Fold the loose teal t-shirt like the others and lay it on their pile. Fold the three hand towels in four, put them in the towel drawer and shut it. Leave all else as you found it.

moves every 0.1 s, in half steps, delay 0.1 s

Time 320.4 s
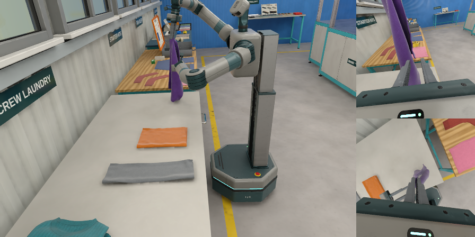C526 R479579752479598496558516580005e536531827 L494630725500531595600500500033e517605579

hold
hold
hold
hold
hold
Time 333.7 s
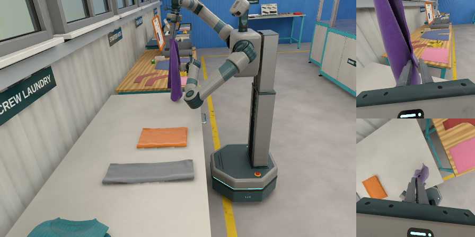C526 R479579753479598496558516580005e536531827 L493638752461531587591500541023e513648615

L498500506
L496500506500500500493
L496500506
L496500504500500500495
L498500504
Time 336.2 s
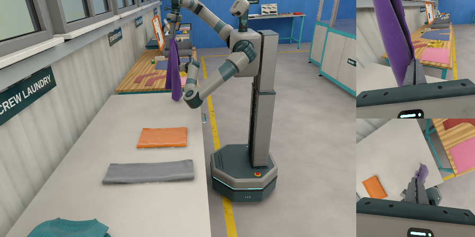C526 R479579753479598496558516580005e536531827 L492638753461531587591501541003e513648616

hold
hold
hold
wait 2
R496498496500496500500 L512494495498494494500
R490498495502494502500 L520488493495490490500
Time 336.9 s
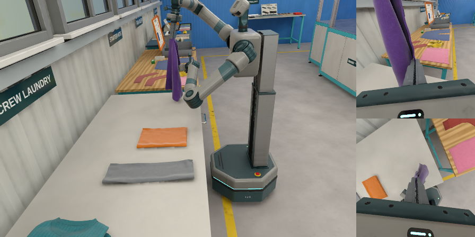C526 R479579753479598496558516580005e536531827 L492638753461531587591500541003e513648616

R484498495502492502500 L527482490493484484500
R482498495504490502500e489500485 L529478488491482485500e475484542
R477498494504490502500e487500483 L531476488489480483500
R475498494504488502500e485500481 L529474486489478481500
R471496492504488502500 L527470486488478479500
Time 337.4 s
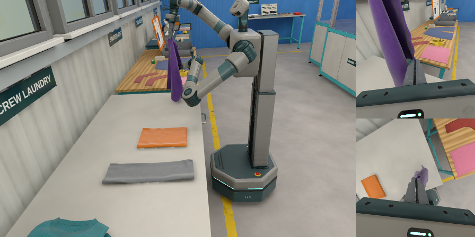C526 R475579752479598496553515583005e534531824 L497635751456540580586494551003e508645625

R469498492504488502500 L527466484488476479500
R465498491504486502500 L525462484486474477500
R463498491504486502500 L523458482486474477500
R459498489504486502500 L519454483484472475500
R455498489504486502500 L515448481484472475500e456408579
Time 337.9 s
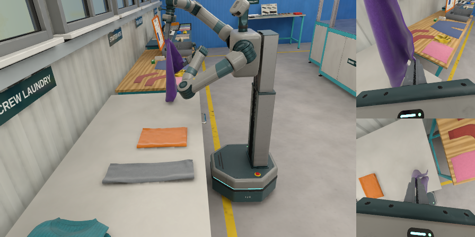C526 R468579751479598497545512588005e529532820 L501628748450553568575486565003e501636641

R449502488506484502500 L513442481484470473500e453382570
R443504488506484502500 L512436479484470473500e454360554
R439504486506484502500 L510430479484470473500e461344543
R439506484506484502500 L510428477484470473500e470336530
R441506484504484504500 L508426477484470473500e479342520
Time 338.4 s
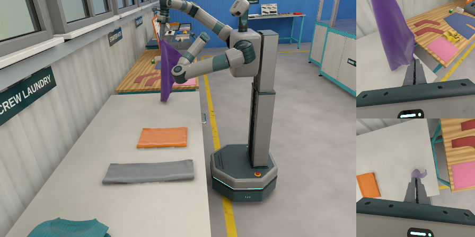C526 R457580749479598498536509593005e523534812 L503616745450569552557482580003e492608653

R445506482504484504500e480510473 L507428479484470473500e489350513
R451506482504484504500e471512458 L505432480486470475500e498362506
R456508481506486502500 L503436482486472475500e504372498
R462510481506486502500 L501440482486474477500e510382495
R466510478506486502500 L497442482488476477500e513390487
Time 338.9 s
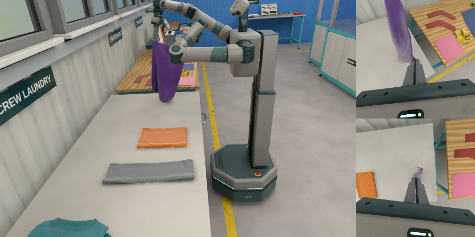C526 R446582746478598499525507596005e518536804 L504603741455583533536483592003e492579655

R470510478504488502500 L493446482488476479500e517396485
R474512478504488502500 L491448485490476479500e519404481
R476510480504490502500 L489452485491478481500e523408482
R478510480504490502500 L489454485491480483500e523418480
R482512479504490502500 L487456487491482483500e525422484
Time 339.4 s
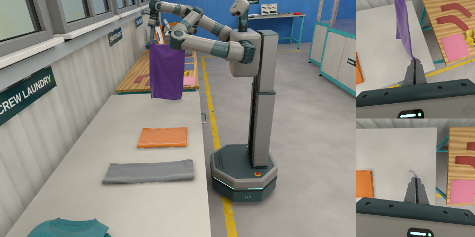C526 R439584742478598500517504598005e514538798 L502593738463591519518487598003e496559653

R484512479502490502500 L487460487493482484500e525428488
R491508485502492502500 L491470491495486488500e519450491
hold
hold
hold
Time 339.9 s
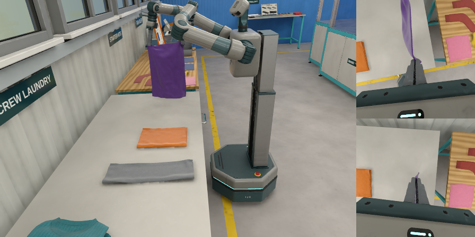C526 R436587739477597501512502599005e513539795 L499587736470595512507490599003e499549651

hold
hold
hold
hold
R502498498
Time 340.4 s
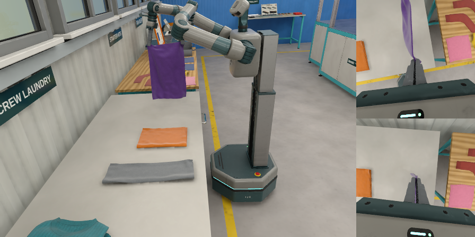C526 R436587739477597501512502599005e513539795 L499587736470595512507490599003e499549651

R502498496
hold
hold
hold
hold
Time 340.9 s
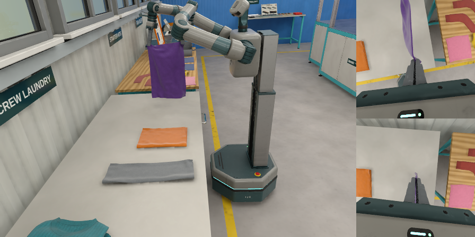C526 R436587739477597501512502599005e513539795 L499587736470595512507490599003e499549651

hold
hold
hold
hold
hold
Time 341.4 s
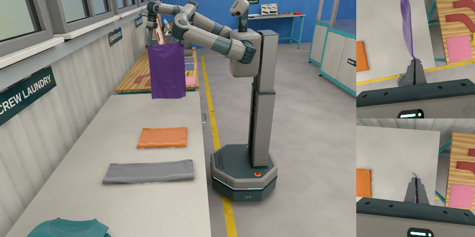C526 R436587739477597501512502599005e513539795 L499587736470595512507490599003e499549651

hold
hold
hold
hold
hold
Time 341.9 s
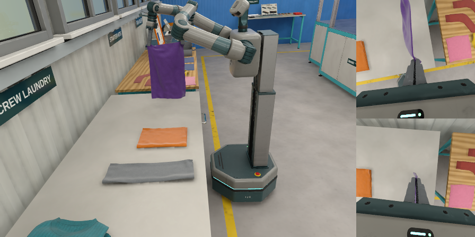C526 R436587739477597501512502599005e513539795 L499587736470595512507490599003e499549651

hold
hold
hold
hold
hold
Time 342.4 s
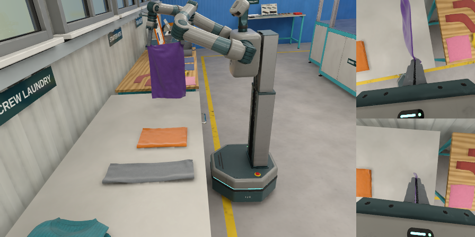C526 R436587739477597501512502599005e513539795 L499587736470595512507490599003e499549651

hold
hold
hold
hold
hold
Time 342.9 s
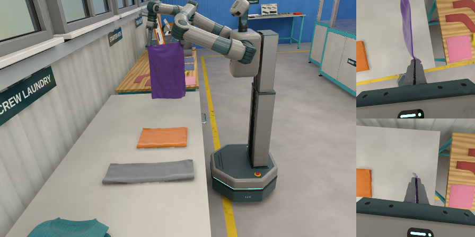C526 R436587739477597501512502599005e513539795 L499587736470595512507490599003e499549651

hold
hold
hold
hold
hold
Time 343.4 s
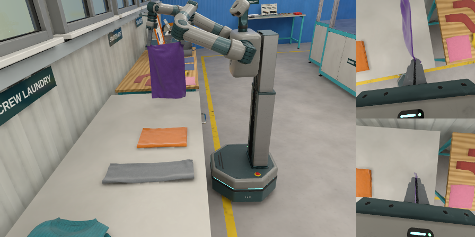C526 R436587739477597501512502599005e513539795 L499587736470595512507490599003e499549651

hold
hold
hold
hold
hold
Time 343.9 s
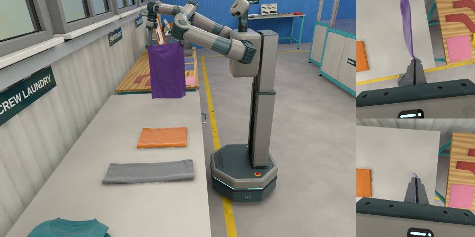C526 R436587739477597501512502599005e513539795 L499587736470595512507490599003e499549651

hold
hold
hold
hold
hold
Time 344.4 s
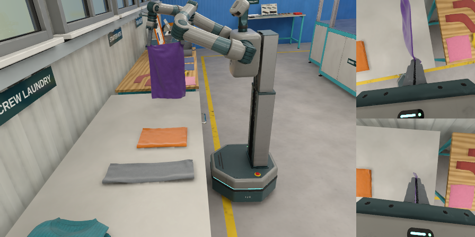C526 R436587739477597501512502599005e513539795 L499587736470595512507490599003e499549651

hold
hold
hold
R501508486 L505504484e502492478
R498518470 L506512469e507482455
R495528458 L507516457502500502500e513472437
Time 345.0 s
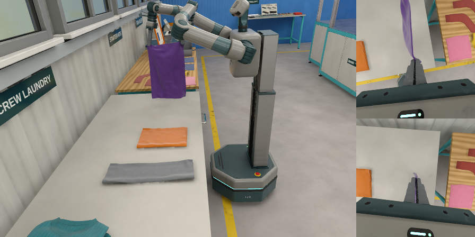C526 R436587738477597501512502599005e512540794 L499587736470595512507490599003e500547648

R494530450 L506520449e515476431
R496532450 L506520447e509490433
R498532450500500500500 L506522447502500500500e503506436
R498532450 L504524448
R498530448498500500500 L504526448
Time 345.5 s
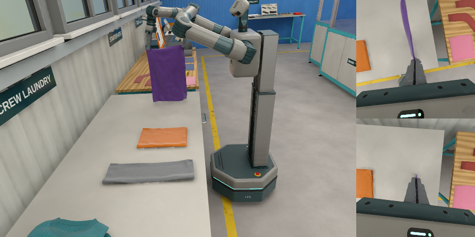C526 R435594728477597501512502599005e509543787 L500592726469594513508488599003e502545635

R500530444496498500500 L502528444
R500530442494498500500 L502528442
R500532440494498500500 L501530438500500500500
R499532438492498501500 L501532438
R501534436492498501500e485522461 L501534436
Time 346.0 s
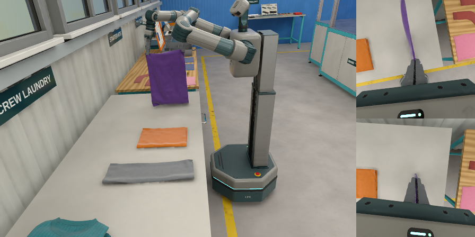C526 R434600717478598498512505599005e506547780 L500598714469594514508488599003e502550623

R501536436492498501500 L501538436
R501538436494498502500 L501540438
R501542438494498502500 L501542438498500498500
R500546440494498502500 L502546440
R500550442 L502548440
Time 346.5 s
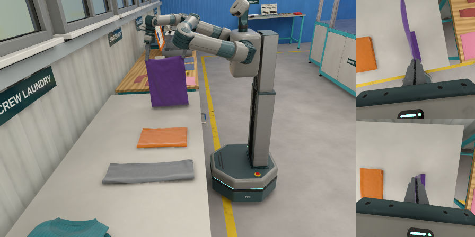C526 R434608704478597494511509599005e503551773 L499606702469594514508488599003e503558610

R500552442494498500500 L502552442498498500500
R500554442494498500500 L502554442496498500500
R502554442 L502556442
R502556444494500502500e489534459 L502556444
R502554444494500502500 L500554444
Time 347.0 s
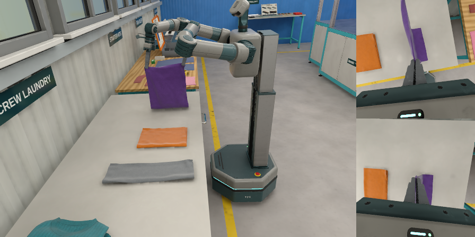C526 R433620692478597490510512599005e501558765 L499617689469594512507490599003e506567598

R500554446 L500552446496500500500
R500552446494498500500 L502552446
R500550448494498500500 L502552448496498500500
R500550448492498501500 L502550448496498500500
R500548450492498503500 L500548450496498500500
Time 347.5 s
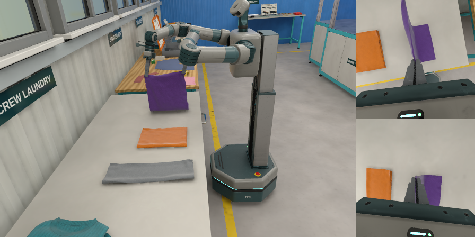C526 R433631681478597487509515598005e499566757 L498628678469595511507491599003e511576587

R502548452492498503500 L502546450496498500500
R501546454492498503500 L500546452496498500500
R501544456 L501544454496498500500
R501542454494500500500e500536452 L501542456496498500500
R501540458494500500500e501536456 L501542458496498500500
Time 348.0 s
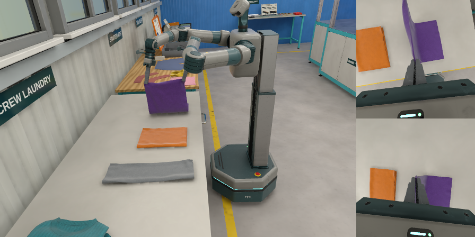C526 R432641670478596483508520598005e499573750 L497638668469595508506493600003e517583578

R503540458494498502500e501534458 L503540458496498500500
R501538460494498502500e503536462 L503538460
R501540462494498502500e503538462 L501538462496500500500
R501538462494500500500e505538458 L501538462496500500500
R501536466494500500500 L501536464
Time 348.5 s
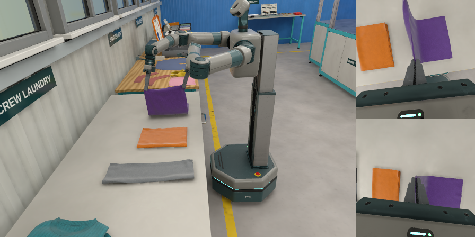C526 R432649662477595479507523597005e499579743 L497647659469595506505496600003e523589571

R502524476 L502524474496498500500
R501512488
hold
hold
hold
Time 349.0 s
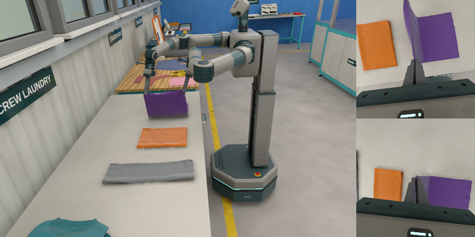C526 R432653657478595477507525597005e500582740 L497651655469595504505497600003e526591569

hold
hold
hold
R502498506 L502496504
hold
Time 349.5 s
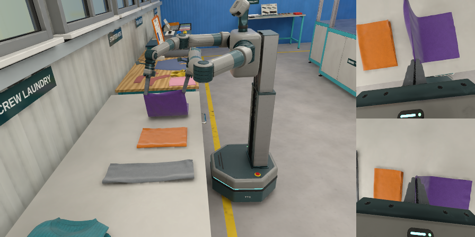C526 R432653657478595477507525597005e500582740 L497651655469595504505497600003e526591569

hold
hold
hold
R507498514 L507498516498500500500
R510498525 L510498531496500500500
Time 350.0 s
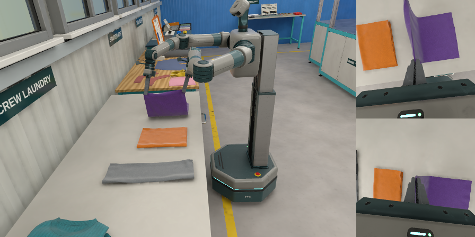C526 R432654658478595477507525597005e499582741 L497651655469595504504498600003e525591569

R511498537 L513500545494498500500e448492554
R511498545498500502500 L514500555492498501500
R512500549 L512502559490496501500
R510502555 L513506563488496501500
R509514562498498500500 L509518568486496501500
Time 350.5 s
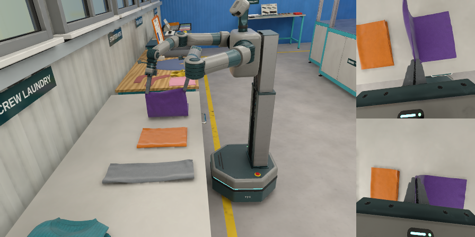C526 R434654666476594477507525597005e497580752 L499651665469595498503503600003e513589583

R507526566496498500500e489514565 L507530572484496501500e422510616
R505542568494498500500e491524571 L508544576484496499500e427496626
R503552570492498501500e493528575 L508552576482494499500e433492631
R505558570492498501500 L507554574484494501500e443478629
R505558568492498501500 L505554570484494501500e453490628
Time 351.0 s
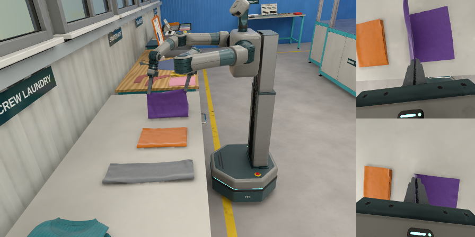C526 R434662680477594473506529596005e496583768 L500660680469594486499515599003e498589609

R507554562492498501500 L505552564486496501500e464504615
R504550556492498501500 L506550560488496501500e471518602
R504544548 L506544552490498501500e479510590
R503538542494500500500 L505538546490498501500e484494583
R505536536 L505536538492498501500e489498573
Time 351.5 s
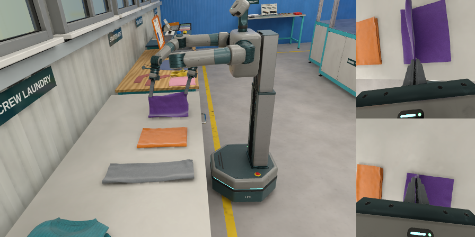C526 R435672690477592469505533594005e496589780 L500670691469592477497523597003e492589630

R502532532496500500500 L504532532494498500500e492504557
R502518522 L504518522496498500500
hold
L504504504
hold
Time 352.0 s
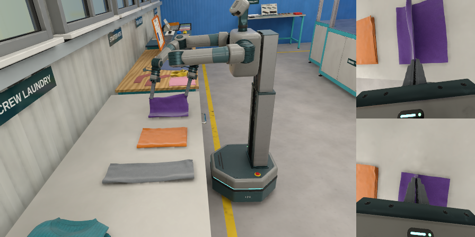C526 R435677695477592467505535594005e497592785 L501674696469591474495526596003e491589638

hold
hold
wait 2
R500506506496498500500 L503506508496498500500
R501514512492498499500 L503514516494498500500
R502524522490496497500 L502524526490496501500
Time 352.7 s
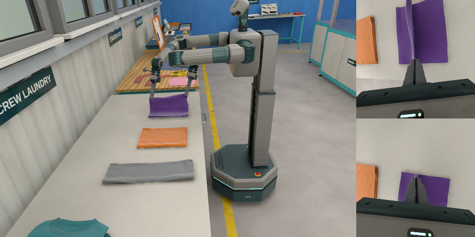C526 R435678695478591466504536593005e497593786 L501676696469591473495527596003e491590640

R502528528486496495500 L502530532488496501500
R503534536483494493500 L503540540484494501500e498506586
R503542540481494493500 L503546544482494501500e504506604
R501546544479492493500 L502552550480494501500e508516612
R501550546477492494500 L502554552480494499500e514538607
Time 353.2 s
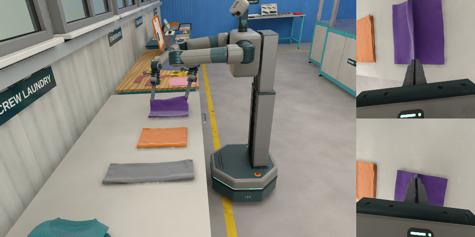C526 R435685702483588456503545589005e500603795 L501684704470587461491538592003e491593658

R503552546475492494500 L504558552480494499500e517550599
R501550544475492494500 L504556548480494501500e521552593
R503544540476492496500 L503550544482494501500e522546583
R503538534480492497500 L503542538484494501500
R502532528482494499500 L504536530486496501500
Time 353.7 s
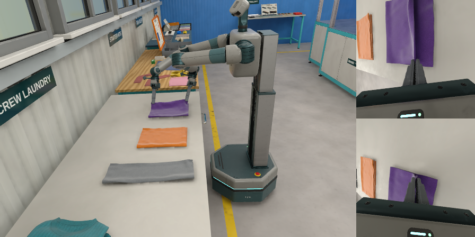C526 R435696711490580441500559580005e506618803 L501695714472581448487550585003e495603677

R502526522486494499500 L504528524490498501500
R503516514 L503518516494498502500
hold
L502502502
L502500498500500500500
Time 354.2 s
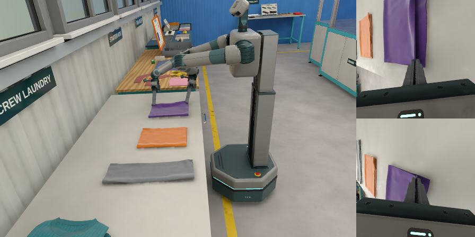C526 R435699714492576436498564577005e508624805 L501699718472578444485554583003e498607683

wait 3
R502498498
R500498494 L502498496
L502500496
hold
hold
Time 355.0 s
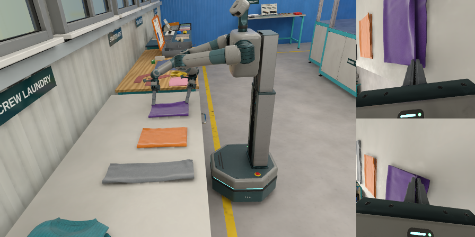C526 R435699714492576436498564577005e508624804 L501699717473578444486554583003e498607683

L502498498
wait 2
R502496498500500500509 L502498498500500500510
L502498498500500500504
R504496500500500500510 L502496500500500500497
R504496500500500500504
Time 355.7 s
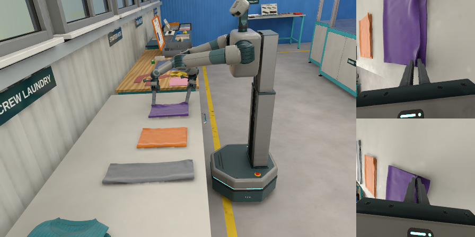C526 R435699714492576436498564577016e508624804 L501699717473578444486554583004e498607683

R504496502 L502496502500500500507
R504496502500500500506
R504496502500500500510 L504496500500500500503
R504496502 L504496500
hold
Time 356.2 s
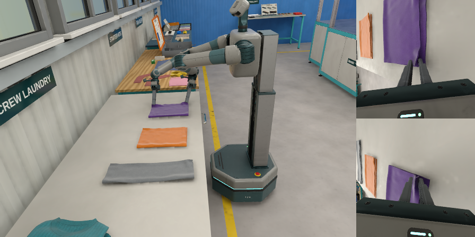C526 R435699714492576436498564577020e508624805 L501699718473578444486554583019e498607683

hold
hold
R503496510 L502498506
R504496522 L503498514
R504496534 L504498524
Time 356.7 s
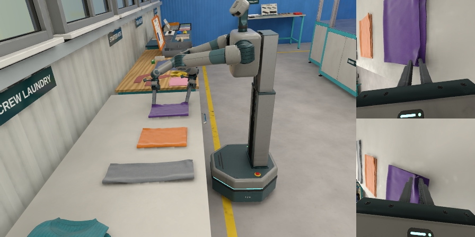C526 R435699716492576436498564577020e508624806 L501699719473578444486554583019e498607684

R505496542 L504496530500500500503
R505494546 L505496536
R504492552504500500505 L505492538502502500504
R506486552508500501500e504476528 L505486538506502502500
R506476552514502501500 L505474538510504501503
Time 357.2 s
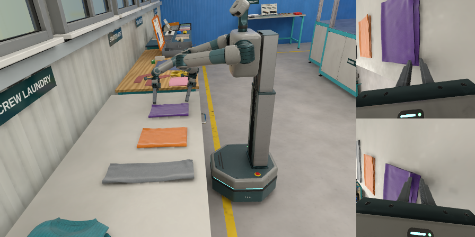C526 R436698726492577437498563577025e511623812 L502698726473579444486554583024e500607690

R510462549518502503500 L505462536514504501500
R511452543520502503504 L504454532514504501500
R513446535518502503500 L504450526514504499500
R512448527516502503500 L501448520512504499503e494464494
R512452521512500501500 L503452516510504499500e493464492
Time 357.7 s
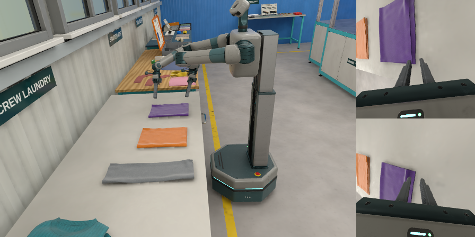C526 R438689734490584447499553584029e511612819 L502690732471583453489546588030e499601689

R511458515510500501500 L503458512
R509470509 L502472506
L502484502502500500500
R504492500502500500500
hold
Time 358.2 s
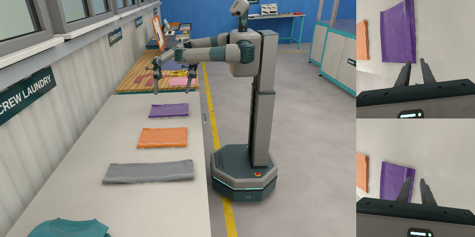C526 R439684737489586450498550587029e511607821 L502684734471585456490543589030e499597688

hold
hold
B497501500
B489504500
B476508501
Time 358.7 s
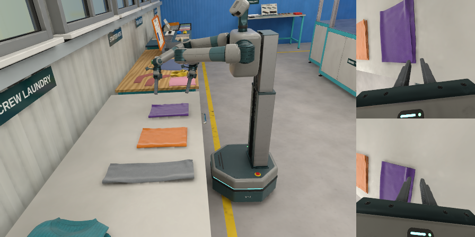C526 R440684736489586451499550587029e513606821 L503685734471585455490544589030e500597687

B464512501
B454516501
B446519501
B441521501
B439521501
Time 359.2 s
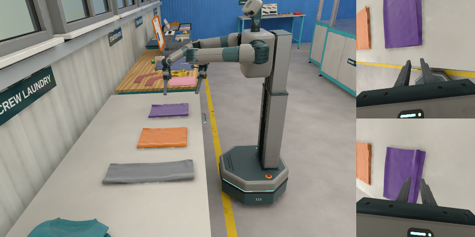C526 R465684726489586451498549587029e537606811 L529684723471585455489543589030e525597677

B440521501
B443520501
B450518501
B458514501
B469510501
